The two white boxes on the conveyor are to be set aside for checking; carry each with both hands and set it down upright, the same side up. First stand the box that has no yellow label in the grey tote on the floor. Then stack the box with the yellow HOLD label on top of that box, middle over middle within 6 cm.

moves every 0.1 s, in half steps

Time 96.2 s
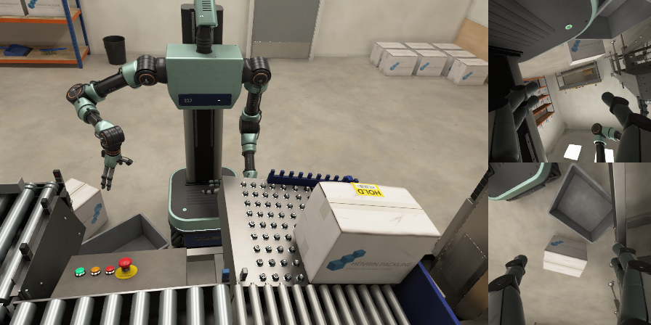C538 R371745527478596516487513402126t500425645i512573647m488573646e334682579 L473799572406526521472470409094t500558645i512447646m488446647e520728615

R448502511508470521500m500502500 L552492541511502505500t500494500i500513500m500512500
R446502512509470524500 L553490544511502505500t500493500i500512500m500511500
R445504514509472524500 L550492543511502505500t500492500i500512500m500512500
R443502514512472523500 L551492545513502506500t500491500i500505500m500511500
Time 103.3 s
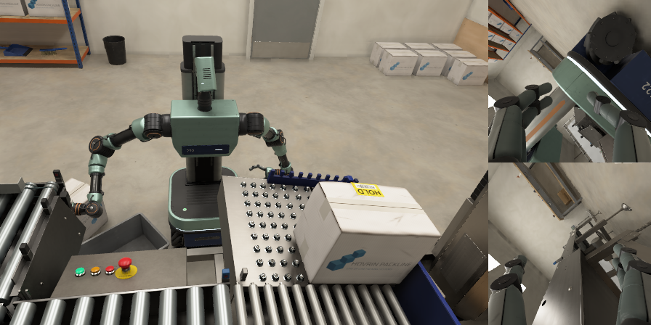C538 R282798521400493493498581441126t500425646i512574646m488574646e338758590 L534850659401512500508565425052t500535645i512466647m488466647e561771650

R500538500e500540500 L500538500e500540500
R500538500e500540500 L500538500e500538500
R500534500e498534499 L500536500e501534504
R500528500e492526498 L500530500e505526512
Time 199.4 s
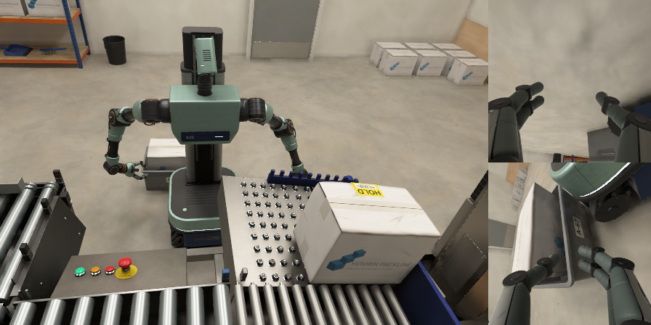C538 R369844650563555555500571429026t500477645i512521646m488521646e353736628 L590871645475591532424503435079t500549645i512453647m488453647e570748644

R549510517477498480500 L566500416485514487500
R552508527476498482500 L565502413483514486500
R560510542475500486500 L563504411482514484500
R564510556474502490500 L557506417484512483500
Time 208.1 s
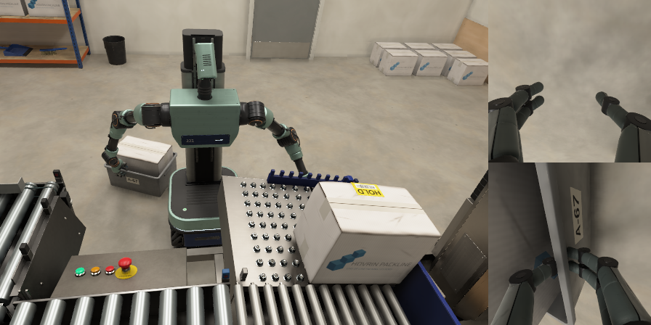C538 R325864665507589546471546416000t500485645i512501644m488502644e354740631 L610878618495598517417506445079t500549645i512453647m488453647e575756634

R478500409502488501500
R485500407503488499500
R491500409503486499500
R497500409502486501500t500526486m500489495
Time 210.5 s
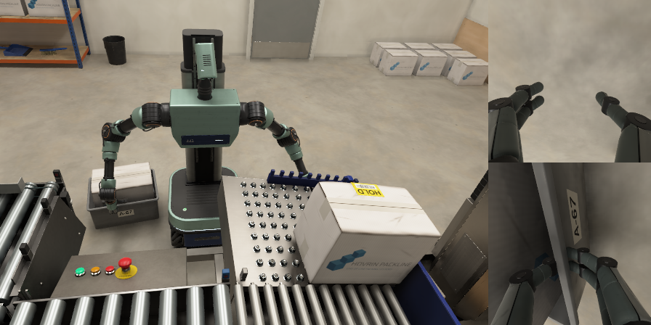C538 R336864587487590541518543411000t500485645i512500644m488503644e347748611 L610878618495598517417506445079t500549645i512453647m488453647e575756634

hold
hold
R500500500500500500500
hold
hold
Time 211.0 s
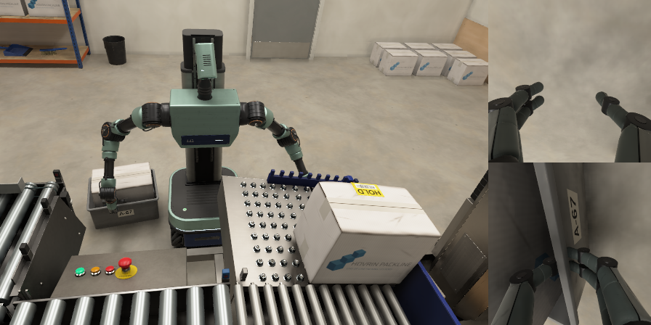C538 R336864587487591540518542411000t500486645i512501644m488503644e347747612 L610878618495598517417506445079t500549645i512453647m488453647e575756634

hold
Rt500519490i500491495m500493497
Rt500506498i500497499m500498500
Rt500499500i500501500m500501500
Rt500498500i500502500m500502500
Rt500497499i500504500m500504500
Rt500496499i500506500m500506500
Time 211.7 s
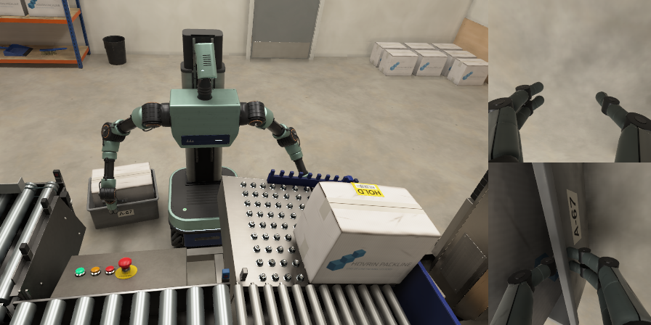C538 R336864587487590540518542411004t500483645i512502644m488504644e347748611 L610878618495598517417506445079t500549645i512453647m488453647e575756634

Rt500495500i500512502m500511501
Rt500497501i500512503m500510502
R502500501t500501501m500508502
R513500500498496508500t500503500i500505501
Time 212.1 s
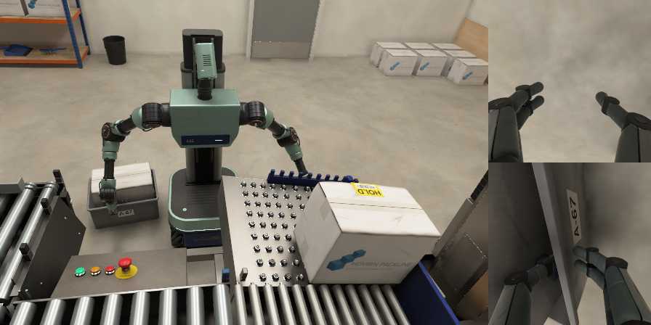C538 R336864587487590541518543411018t500479646i512514646m488515646e347748611 L610878618495598517417506445079t500549645i512453647m488453647e575756634

R523500501493490515500t500503500i500503501
R531500510488484519500i500502500
R532500512483482520500m500501500
R533500515481482519500
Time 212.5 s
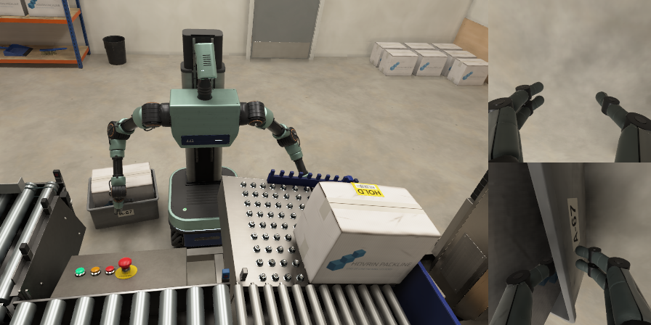C538 R341864588472591531522538410018t500481646i512517646m488517646e353749620 L610878618495598517417506445079t500549645i512453647m488453647e575756634

R533500515481482519500
R527500513485486516500
R518498508490490513500
R511500505
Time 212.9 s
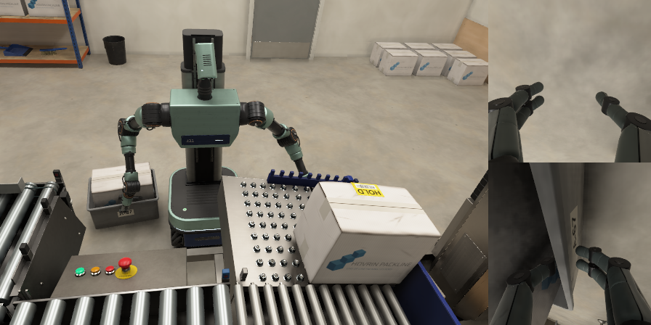C538 R346864590458589518527531409018t500481646i512517646m488517646e362751630 L610878618495598517417506445079t500549645i512453647m488453647e575756634

R504500501
hold
Rt500505500i500496500m500495500
hold
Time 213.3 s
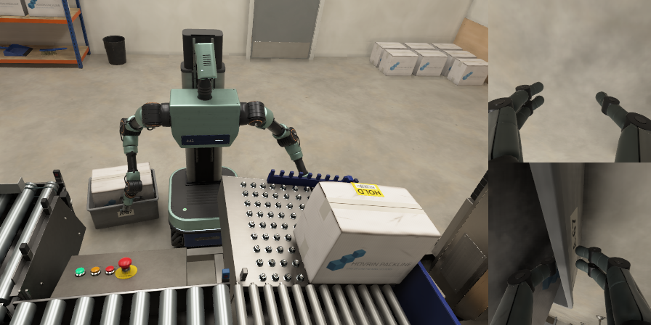C538 R347864590457589517527530409015t500483646i512516646m488515647e363751630 L610878618495598517417506445079t500549645i512453647m488453647e575756634

Rt500505500i500496500
Rt500499500i500496500m500495500
Ri500496500m500495500
Ri500496500m500495500
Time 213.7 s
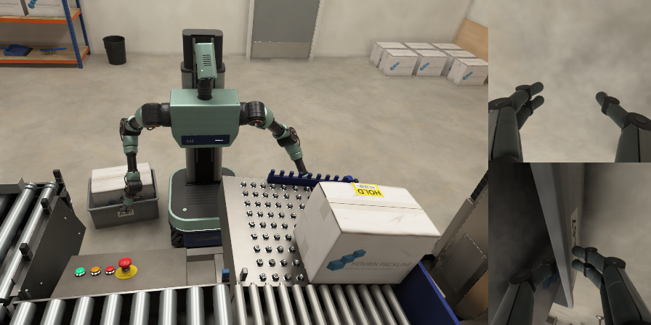C538 R347864590457589517527530409010t500483646i512511646m488510647e363751630 L610878618495598517417506445079t500549645i512453647m488453647e575756634

Ri500495500m500495500
Ri500495500m500495500
Ri500495500
Rt500505498i500498499m500498499
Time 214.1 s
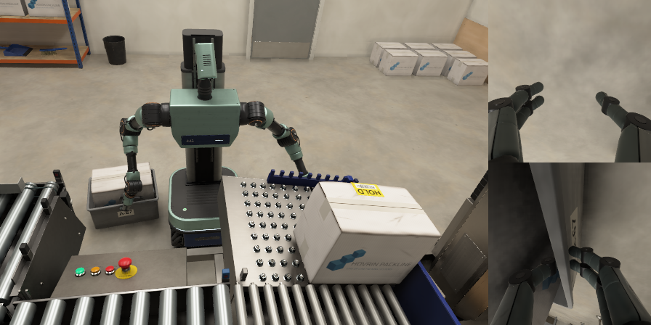C538 R347864590457589517527530409005t500483646i512506647m488505647e363751630 L610878618495598517417506445079t500549645i512453647m488453647e575756634

Rt500514494i500492496m500492496
Rt500523489i500486492m500485492
Rt500527486i500483491m500482490
Ri500483491m500484491
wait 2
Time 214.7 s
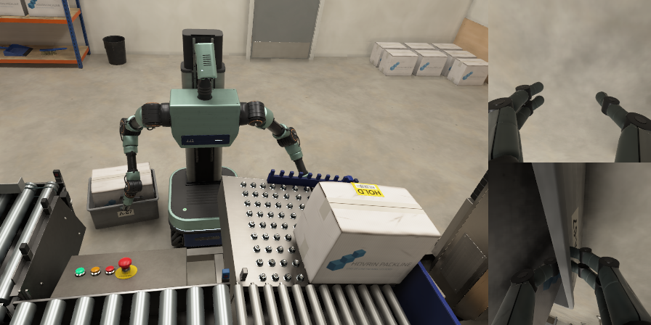C538 R347864591457589517527531409000t500487645i512503645m488501645e363751630 L610878618495598517417506445079t500549645i512453647m488453647e575756634

R500498485
R499500470
R498500441499502502500
R498498420499504504500
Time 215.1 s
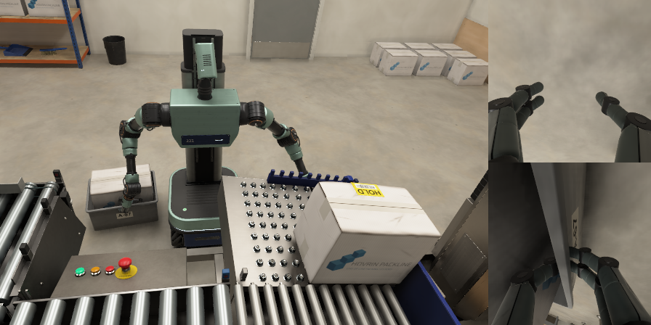C538 R346864585457588518525531408000t500487645i512503644m488500644e363753628 L610878618495598517417506445079t500549645i512453647m488453647e575756634

R498498405497504503500
R499498408497504503500
R501500408499504504500
R506500408
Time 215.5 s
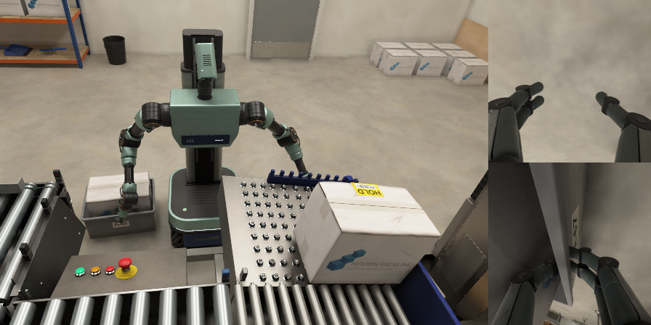C538 R346864567455587520521532407000t500487645i512503644m488500644e364761618 L610878618495598517417506445079t500549645i512453647m488453647e575756634

R508498406499500502500
R512498407497498503500i500485492m500487492
R515500411497496503500
R521500412499494504500
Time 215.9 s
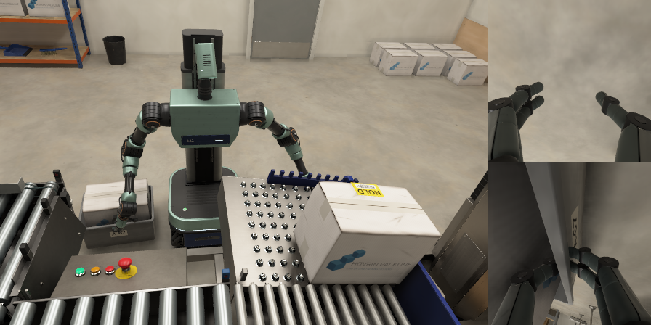C538 R348864550453586519521532408000t500487645i512502644m488500644e369769607 L610878618495598517417506445079t500549645i512453647m488453647e575756634

R528500410499492504500
R532500416497490503500
R533500429497490503500
R529500440499490502500
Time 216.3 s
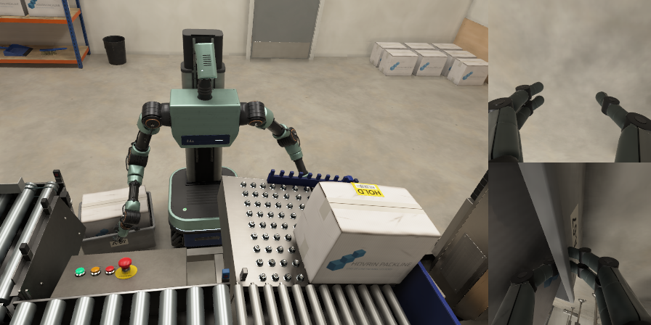C538 R353864535450585515526532409000t500487645i512502644m488500644e378776597 L610878618495598517417506445079t500549645i512453647m488453647e575756634

R523500455499492502500
R518498468
R510500480
hold
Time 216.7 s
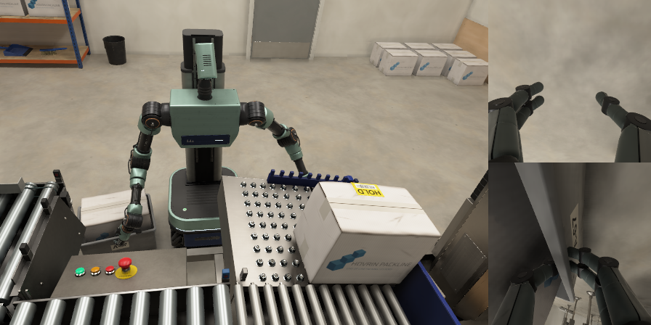C538 R356864531449585514528532409000t500487645i512502644m488500644e381778593 L610878618495598517417506445079t500549645i512453647m488453647e575756634

hold
R510498488498498499500
R518498483498494499500
R529500473498490499500t500526485i500486493m500487493
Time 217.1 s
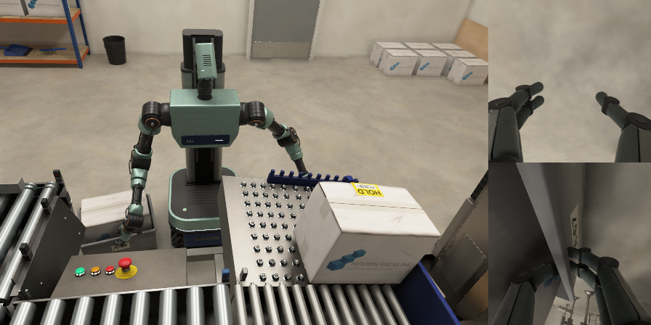C538 R357864529448585513530532410000t500487645i512502644m488500644e382778593 L610878618495598517417506445079t500549645i512453647m488453647e575756634

R538500466497488501500
R542500461499488502500
R541500456499490502500
R535500454497492501500
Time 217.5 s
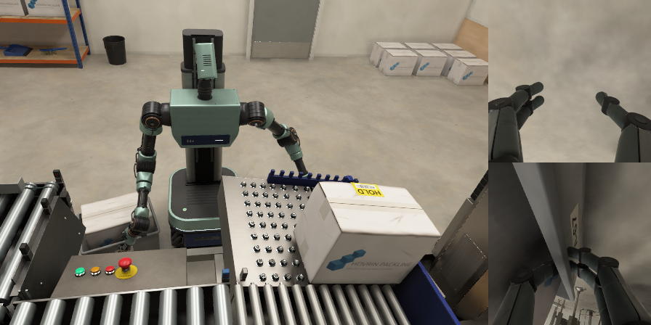C538 R364864522446584509536532412000t500487645i512502644m488500644e389781589 L610878618495598517417506445079t500549645i512453647m488453647e575756634

R534500452497494501500
R532500451497494501500
R531500453497494501500
R528500456497494503500
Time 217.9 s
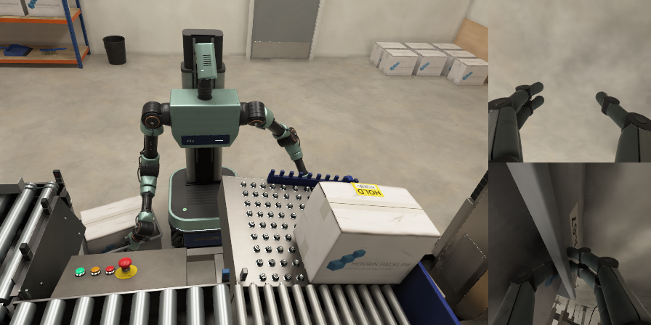C538 R370864514445583506539532414000t500486645i512502644m488500644e395782583 L610878618495598517417506445079t500549645i512453647m488453647e575756634

R526500462
R521500473497494501500
R514500481t500527485i500488494
R510500488500496500500
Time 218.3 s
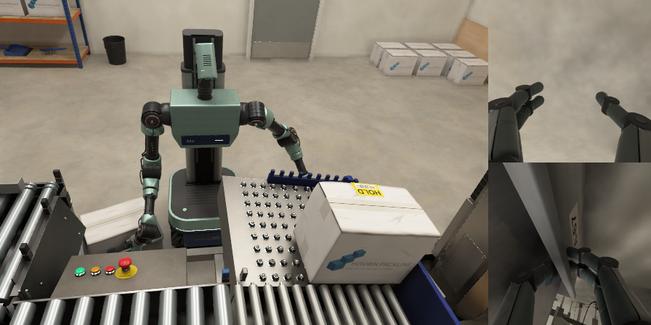C538 R372864510444582504541532415000t500486645i512502644m488500644e399782579 L610878618495598517417506445079t500549645i512453647m488453647e575756634

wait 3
R502500494t500514493i500494497m500493496
R501500498500500500500t500501500i500499500m500499500
R501500498t500498500i500501500m500502500
R501498498t500498500i500503500m500503500
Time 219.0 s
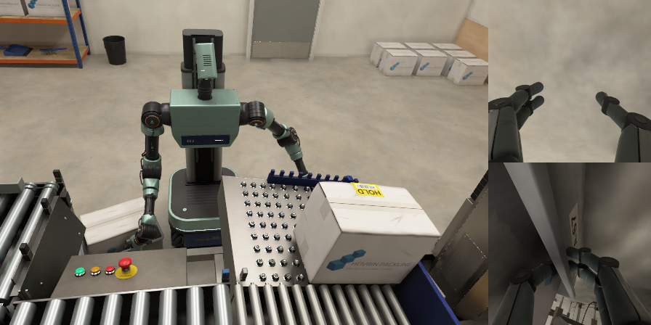C538 R373864510444583504541533415001t500484646i512502644m488501645e399782579 L610878618495598517417506445079t500549645i512453647m488453647e575756634

R503484497t500498499i500504500m500504500
R508470496t500493499i500513501m500513501
R507474498t500490499i500515502m500517501
Rt500491500i500513502m500516500
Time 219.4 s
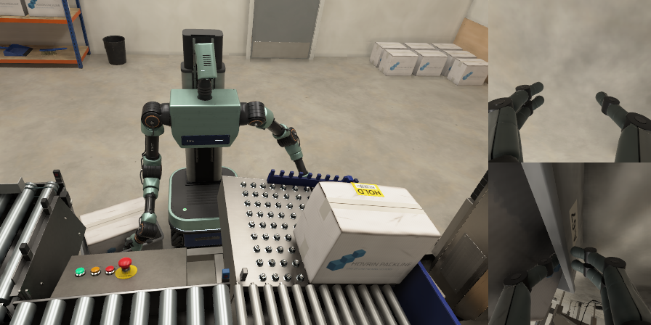C538 R374860509444583504541532415018t500477645i512512645m488512646e399782580 L610878618495598517417506445079t500549645i512453647m488453647e575756634

Rt500495500i500508502m500510501
Rt500502501i500504501m500504501
Rt500505500
Rt500505500
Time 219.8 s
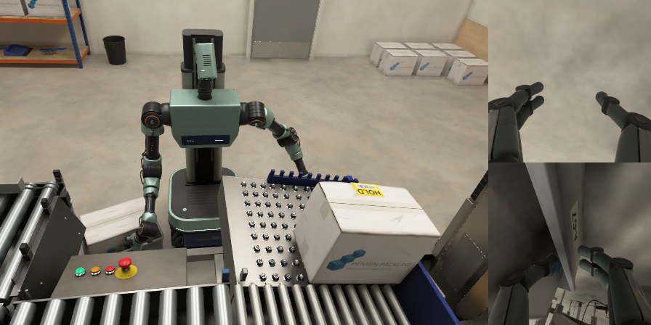C538 R374860509444582504541533415029t500474646i512520647m488522647e399782580 L610878618495598517417506445079t500549645i512453647m488453647e575756634

R500502500i500501500
hold
Rt500501500
hold
hold
